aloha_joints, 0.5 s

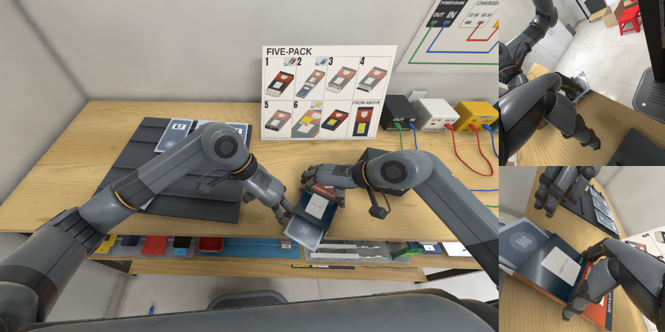R joints -17 55 6 124 -105 65 142, 393 -232 26, 6 -4 -100, 60 80 0, 96, tips 17 -14 122, 29 102 125, 6 100 125, -17 99 121. L joints 38 30 -45 106 -99 82 120, 347 -62 53, 7 -6 -100, 53 85 -1, 93, tips 17 8 123, 29 -101 125, 6 -101 125, -13 -41 64. Torso joints 636. Base. Head -4 53. Camera 124 -5 533, 60 -4 -80, -7 -100 0
[0.662, 0.531, -0.791, 1.855, -1.736, 1.436, 2.088, 0.97, 0.017, 0.008, 0.123, 0.029, -0.101, 0.125, 0.006, -0.101, 0.125, -0.013, -0.041, 0.064, -0.298, 0.968, 0.109, 2.165, -1.840, 1.140, 2.483, 1.00, 0.017, -0.014, 0.122, 0.029, 0.102, 0.125, 0.006, 0.100, 0.125, -0.017, 0.099, 0.121, 0.636, 0.000, 0.000, 0.000, -0.073, 0.921]

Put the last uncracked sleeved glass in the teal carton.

[0.640, 0.741, -0.572, 1.606, -1.557, 1.524, 1.823, 0.97, 0.017, 0.007, 0.123, 0.028, -0.101, 0.125, 0.006, -0.102, 0.125, -0.013, -0.040, 0.067, -0.297, 0.967, 0.103, 2.160, -1.845, 1.137, 2.478, 0.87, 0.018, 0.000, 0.125, 0.030, 0.097, 0.125, 0.005, 0.099, 0.125, -0.019, 0.097, 0.121, 0.636, 0.000, 0.000, 0.000, -0.072, 0.920]
